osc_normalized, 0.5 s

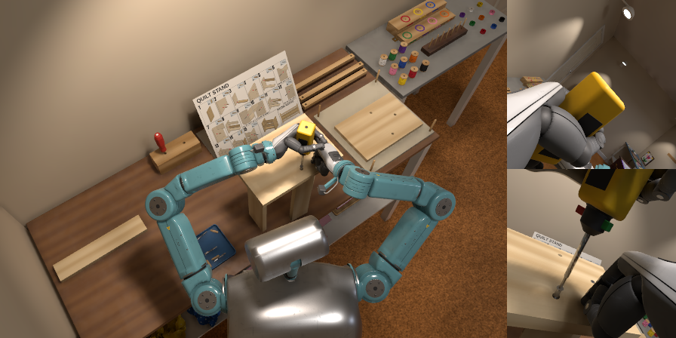R 464 -110 1187, 31 30 -90, 93 8 35, 0, tips 21 44 81, 17 51 125, 6 43 74. L 425 -111 1349, -40 -91 4, -92 40 -3, 0, tips 18 -37 119, 21 -50 123, 5 -38 119. Base. Camera -258 111 2397, 51 -2 -86, -8 -100 -2

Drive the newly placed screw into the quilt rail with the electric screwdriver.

[0.000, 0.000, 0.000, 0.000, 0.000, 0.000, 1.00, 0.000, 0.000, 0.000, 0.000, 0.000, 0.000, 0.000, 0.000, 0.000, -0.001, 0.000, -0.002, 0.000, 0.000, 0.000, 1.00, 0.000, 0.000, 0.000, 0.000, 0.000, 0.000, 0.000, 0.000, 0.000, 0.000, 0.000, 0.000]
